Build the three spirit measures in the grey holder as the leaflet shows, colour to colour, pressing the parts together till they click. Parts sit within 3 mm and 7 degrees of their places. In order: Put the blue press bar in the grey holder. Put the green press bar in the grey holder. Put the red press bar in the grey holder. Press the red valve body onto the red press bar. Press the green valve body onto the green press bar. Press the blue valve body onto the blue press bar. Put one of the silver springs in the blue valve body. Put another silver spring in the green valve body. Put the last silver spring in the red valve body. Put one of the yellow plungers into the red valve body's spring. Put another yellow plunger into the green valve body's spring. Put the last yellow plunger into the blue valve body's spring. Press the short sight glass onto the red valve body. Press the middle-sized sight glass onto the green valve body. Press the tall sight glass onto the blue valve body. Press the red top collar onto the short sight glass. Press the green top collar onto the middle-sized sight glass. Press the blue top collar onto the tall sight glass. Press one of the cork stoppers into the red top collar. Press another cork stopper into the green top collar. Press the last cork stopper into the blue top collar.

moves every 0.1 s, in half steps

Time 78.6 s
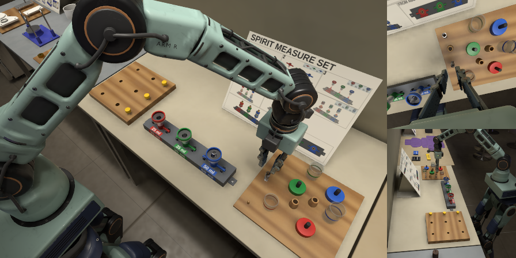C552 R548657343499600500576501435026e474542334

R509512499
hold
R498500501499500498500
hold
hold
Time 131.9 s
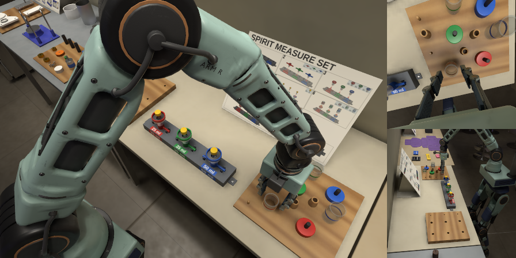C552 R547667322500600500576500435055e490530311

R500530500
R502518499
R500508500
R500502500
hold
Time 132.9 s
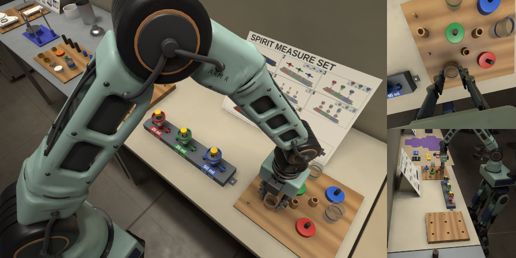C552 R548671322500600500576500435040e493532312

R500498500500500500490
R500498500500500500490
hold
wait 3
R497490502
R489476509
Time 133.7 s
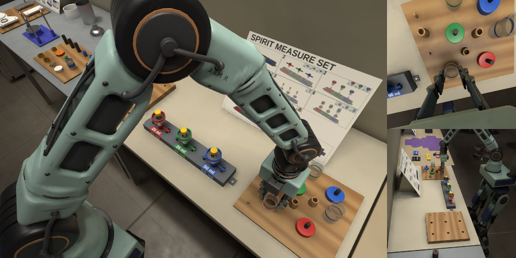C552 R547670322500600500576500435040e492532312

R476456521
R462442533
R449434543
R439436550
R436438555
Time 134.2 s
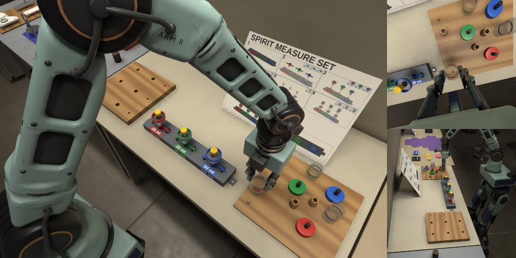C552 R536654331501600500576499435040e477521313

R433442559
R432448557
R432452560
R430458561
R427464563
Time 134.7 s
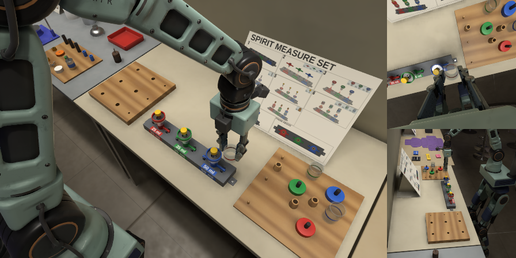C552 R519641346501600500576499435040e460513311

R425468564
R425472564
R424478567
R423482568501500502500
R421488569
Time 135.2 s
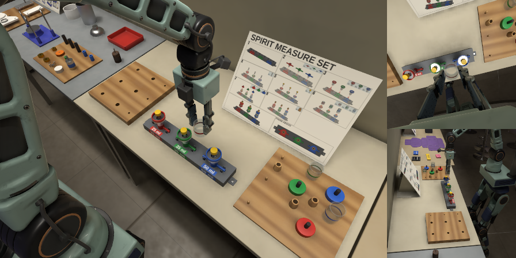C552 R499634363501600499576499435040e451511311

R420494568
R422502566
R421508569
R423516568
R424524567
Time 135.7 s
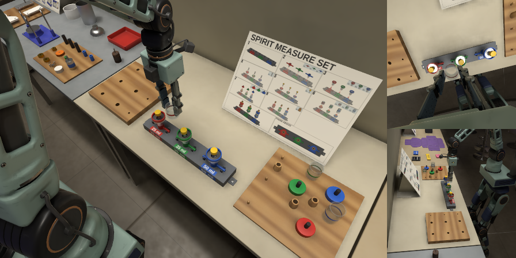C552 R475634383500600499576499435040e446513318

R430530561
R441532552
R460528534
R477522520
R491512508
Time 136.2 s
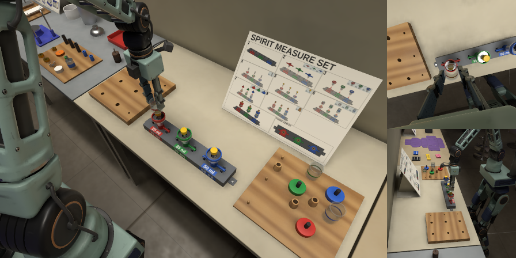C552 R461642395500600499576499435040e444517328

hold
hold
hold
hold
R501510497
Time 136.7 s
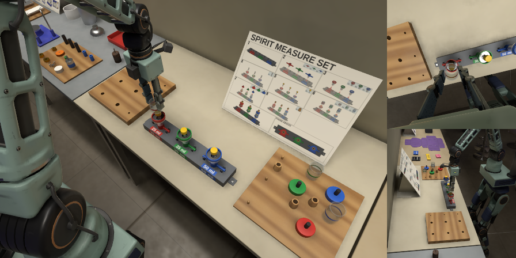C552 R461642395500600500576500435040e444517328

R499522496
R501528497
R500528500
R500528500
R500530500
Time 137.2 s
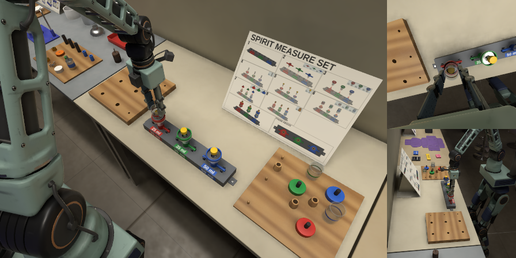C552 R461650395500600499576500435040e445520332

R500532500
R500534500
R499526498
R499526498
hold
hold
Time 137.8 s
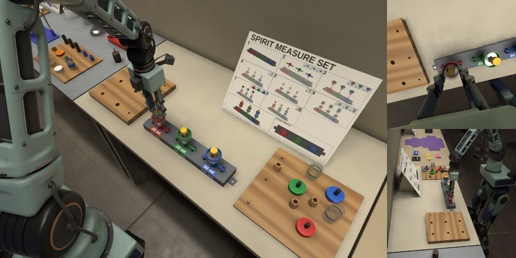C552 R461652395500600501576500435040e446521334

R501510497
R501496497
R499494498
hold
hold
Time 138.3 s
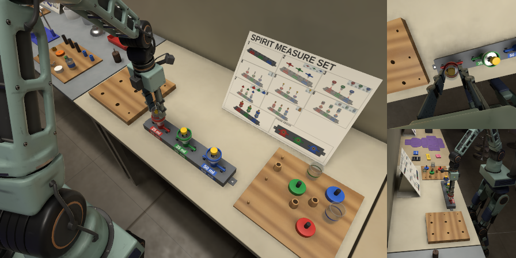C552 R461652395500600500576500435040e445520333

hold
R501502497500500500500
R501504497
hold
R500502500
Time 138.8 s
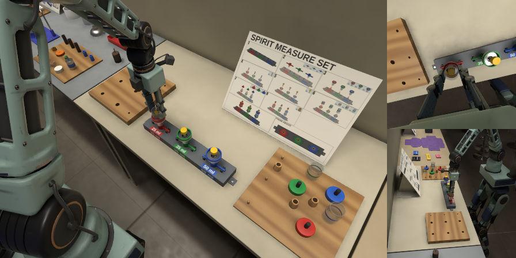C552 R461652395500600501576500435040e445520333

hold
hold
R500500500500500500512
hold
hold
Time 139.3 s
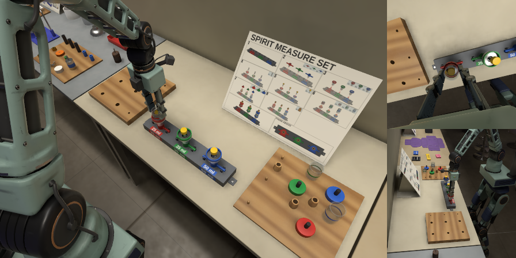C552 R461652395500600501576500434043e445520333

R500500500
hold
hold
R500490500
R500480500
R500472500
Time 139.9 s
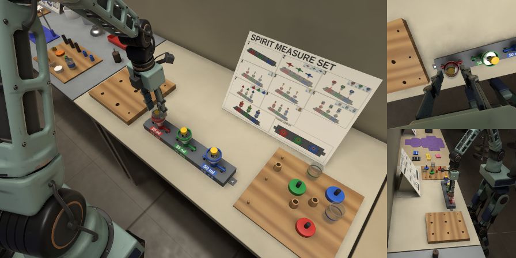C552 R461650395500600500576500435052e445520332

R503470498500500500503
R521472491
R544474483
R569482473
R588492466
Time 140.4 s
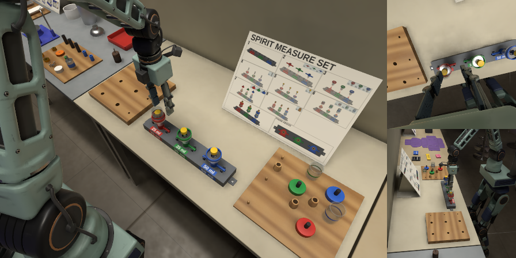C552 R467643392500600501576500435055e447517327

R596498460
R602500458497500499500
R600502460
R599504461
R598506459
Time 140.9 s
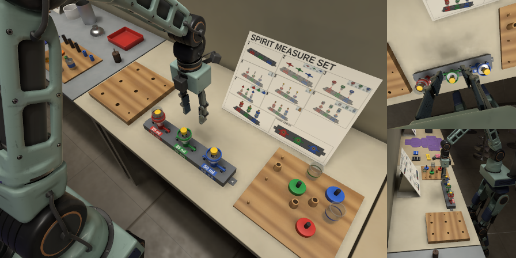C552 R496643381500600500576500435055e458518324

R600508460
R597510462
R598510459
R599510458
R599512461
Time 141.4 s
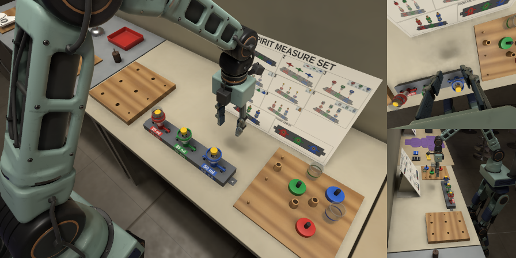C552 R524646370500600500576500435055e471523324

R599514461
R597514462
R596514460
R596514460
R599516461
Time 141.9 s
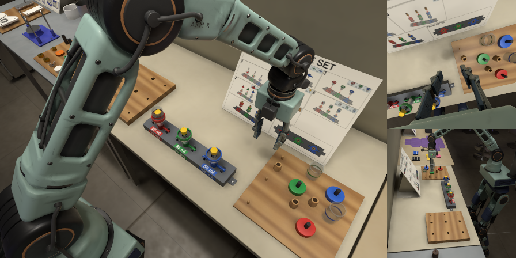C552 R550650359499600500576500435055e486532323

R599518461
R596520460
R594520461
R589522465
R582522467
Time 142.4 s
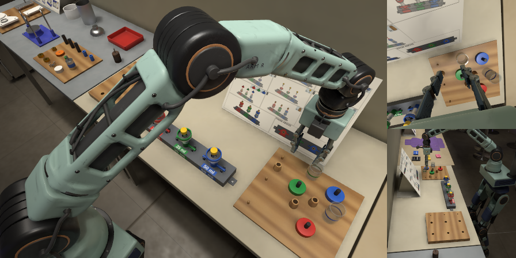C552 R577655349499600500576501434055e503548319

R558520478
R534516487
R512508497
hold
hold
